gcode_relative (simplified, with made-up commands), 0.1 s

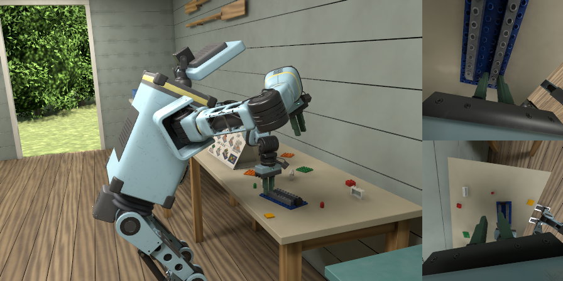R 474 -298 323, 31 0 -95, -88 -38 -29, 24. L 436 -115 26, 1 0 -100, -97 -25 -1, 20. Base. Camera -244 -1464 615, 30 93 -23, 95 -31 -4

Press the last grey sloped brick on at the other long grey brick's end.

T2 G91 G1 X0.0 Y0.0 Z0.0 A0.0 B0.0 C0.0 S29.4
